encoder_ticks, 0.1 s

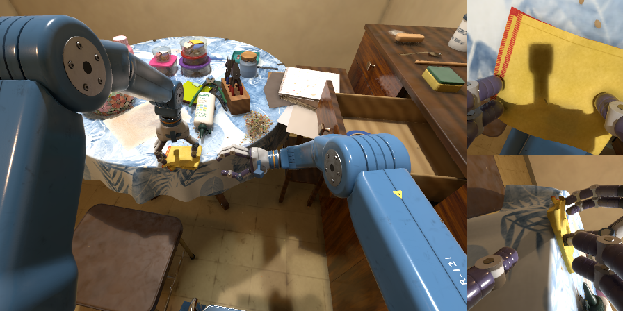R joints 102 -13 62 89 -78 -125, 599 114 769, -9 97 -21, 25 23 94, 45, tips 0 -32 145, 12 31 146, -12 31 146. L joints 131 4 83 -8 -49 115, 604 267 780, -2 6 -100, 38 -92 -6, 78, tips 0 52 145, 12 -43 147, -12 -43 147. Torso joints 560. Head 9 47. Camera 153 12 1320, 66 10 -74, 15 -99 0
3206,1902,2755,3066,1162,624,45,0,-32,145,12,31,146,-12,31,146,3543,2093,2988,1955,1492,3351,78,0,52,145,12,-43,147,-12,-43,147,560,2146,2582

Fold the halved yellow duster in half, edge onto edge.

3208,1901,2758,3067,1162,622,46,0,-32,145,12,31,146,-12,31,146,3564,2097,2985,1950,1467,3344,78,0,51,146,12,-44,147,-12,-44,147,560,2144,2583
